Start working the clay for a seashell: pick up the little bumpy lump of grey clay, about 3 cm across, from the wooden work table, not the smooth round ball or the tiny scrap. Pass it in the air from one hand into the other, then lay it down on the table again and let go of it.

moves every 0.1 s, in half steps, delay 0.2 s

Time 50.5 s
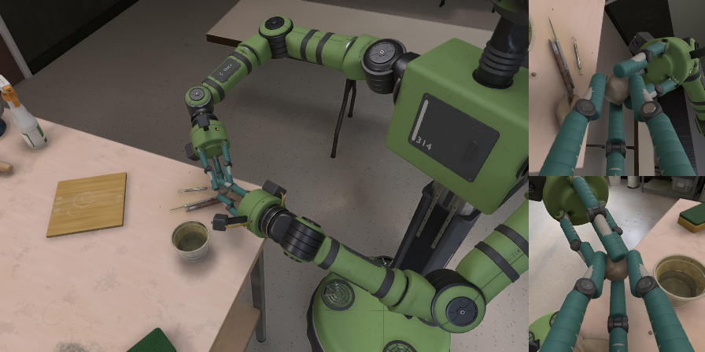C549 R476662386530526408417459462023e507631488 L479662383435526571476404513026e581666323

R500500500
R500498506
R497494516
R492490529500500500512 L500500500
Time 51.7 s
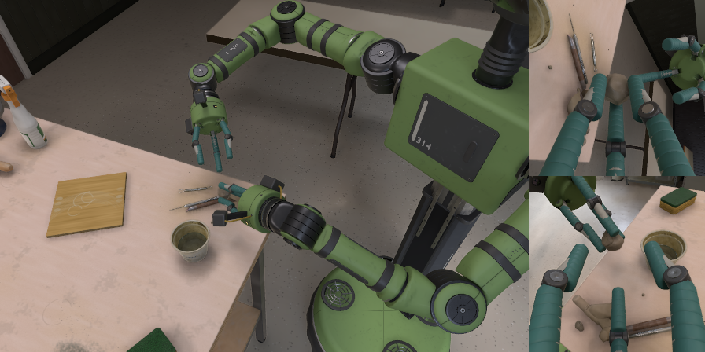C549 R472658403517531407413461471060e516624497 L479666383435542563465409524024e578662321

R491498545518540497500 L500612498470488476500
R493498546518542497500 L500594500475490480500
R492498548518542499500 L498568502485494487500
R495496544518540499500e551452516 L498542502
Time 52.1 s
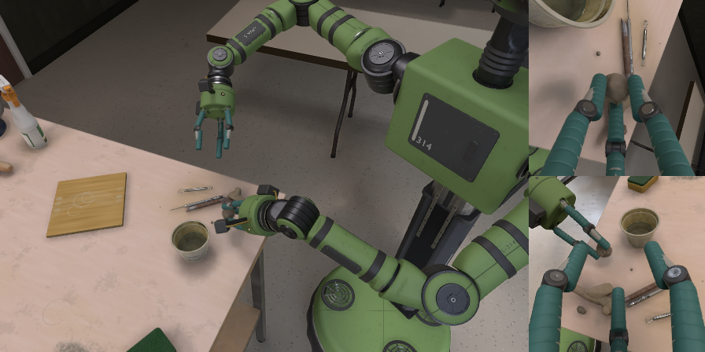C549 R470657412495541409407464489060e527616505 L479684383439563548449422536024e576661325

R493496542518540499500e547444510 L498526502
R495496536516536499500e538442501 L498516502498500500500
R496498528512528499500e527444494 L498510502
R497500518508518499500 L498506502
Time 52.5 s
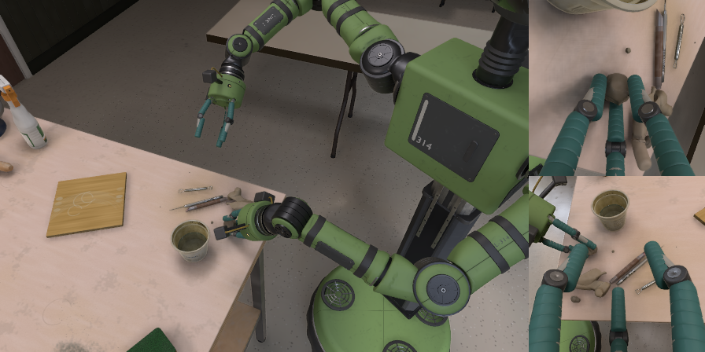C549 R469657420473551418407465509060e536607508 L479694383442569542443428540024e575662328

R497500510
hold
hold
hold
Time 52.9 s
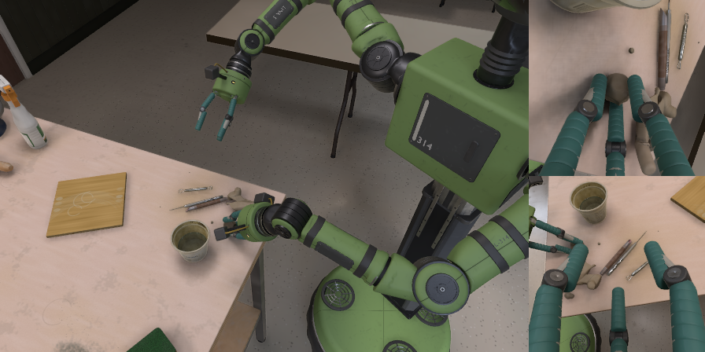C549 R468656423462556426409465520060e540599507 L479695383441570541443428541024e574662329

hold
hold
R498502500
hold
hold
R498502502 L500504500500500500513
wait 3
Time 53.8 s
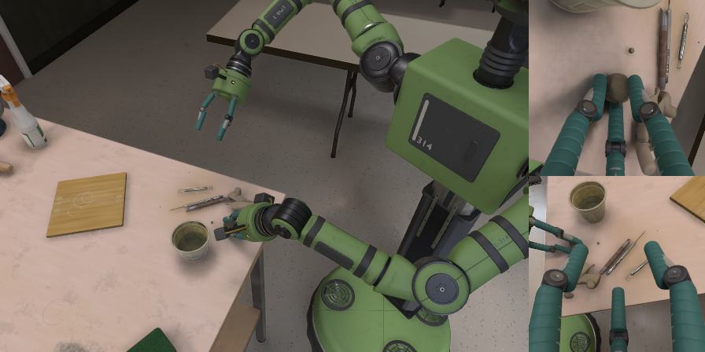C549 R468656424463556426408465520060e540599507 L479695383441570542443428541024e574662329

hold
L500504502
hold
hold
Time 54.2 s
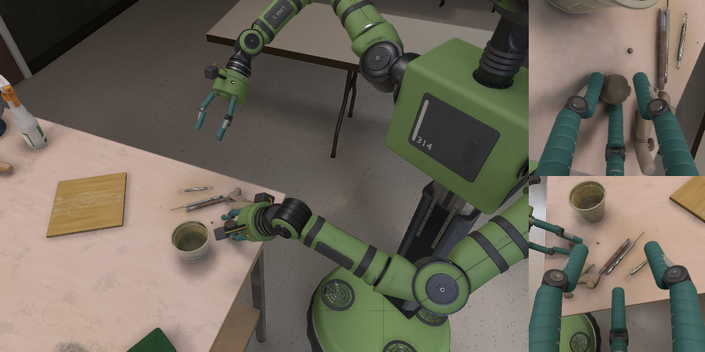C549 R468657424463556426408465520060e540599507 L479695383441569542444428541036e575662328

L500502500500500498508
L502496498
L507486492500500500517
L517464485
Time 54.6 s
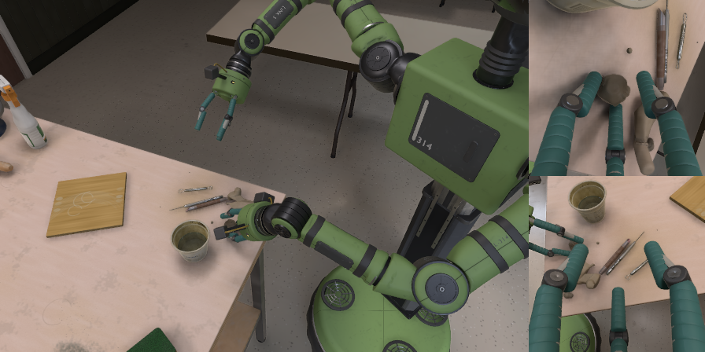C549 R468657424463556426408465520060e540599507 L479695384441569542444428541043e574662329

L530448478
L540434473
L544434469
L545434467
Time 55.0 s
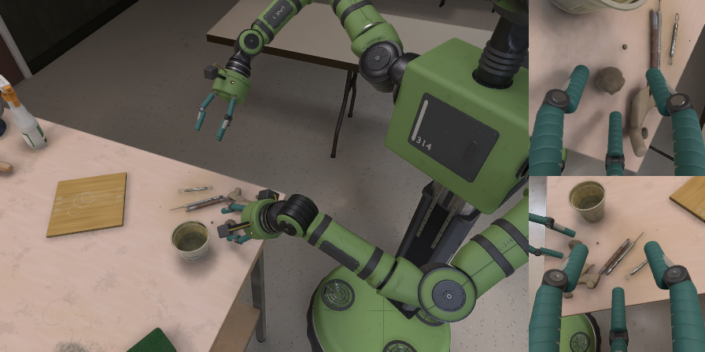C549 R468657424463556426408465520060e540599507 L482689381441569542444428541060e576661325

L540440469
L534452476
L523468484
L513484493
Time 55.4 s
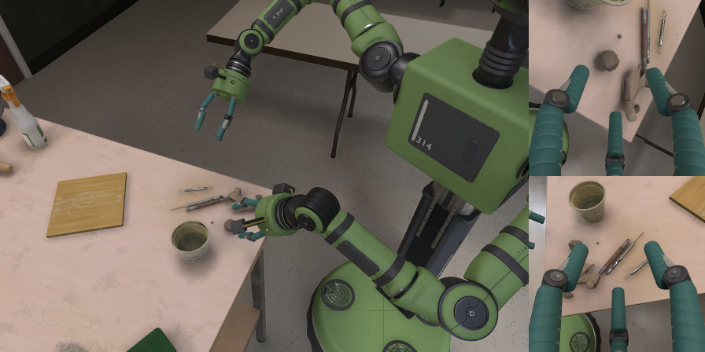C549 R468657424463556426408465520060e540599507 L490677375441569542444428541060e580658317

hold
hold
hold
hold
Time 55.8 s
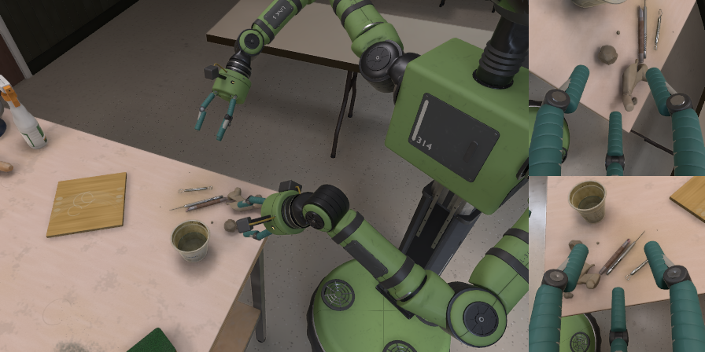C549 R468657424463556426408465520060e540599507 L492674374441569542444428541060e581657314

hold
hold
hold
hold
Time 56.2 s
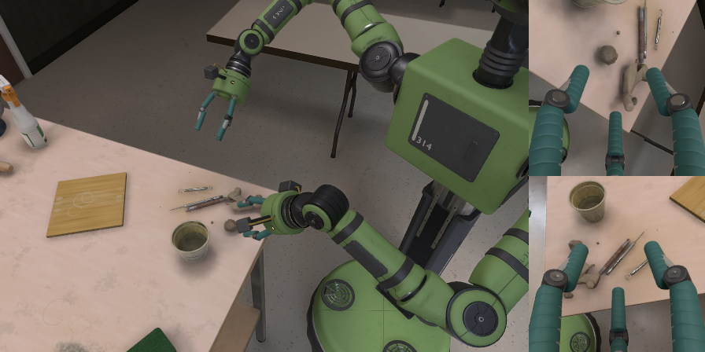C549 R468657424463556426408465520060e540599507 L492674374441569542444428541060e581657314

hold
hold
hold
hold
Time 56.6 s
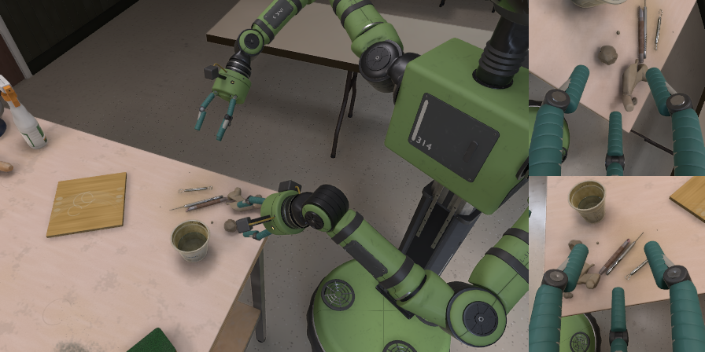C549 R468657424463556426408465520060e540599507 L492674374441569542444428541060e581657314

done
